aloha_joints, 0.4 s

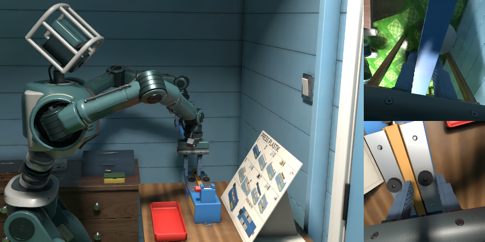R joints 115 11 -131 84 -58 61 147, 500 -64 915, 0 0 -100, -100 2 0, 36. L joints 111 57 -115 77 103 -85 -73, 519 406 972, 0 -1 -100, 100 -1 0, 25. Torso joints 365. Base. Camera 230 -1763 1477, 13 97 -21, 99 -13 2
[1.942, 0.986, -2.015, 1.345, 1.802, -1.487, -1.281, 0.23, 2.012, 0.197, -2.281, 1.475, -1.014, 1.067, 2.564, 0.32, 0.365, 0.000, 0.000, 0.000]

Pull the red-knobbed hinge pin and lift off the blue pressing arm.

[1.944, 0.987, -2.015, 1.345, 1.802, -1.489, -1.281, 0.00, 2.001, 0.197, -2.287, 1.478, -1.023, 1.053, 2.565, 0.32, 0.365, 0.000, 0.000, 0.000]
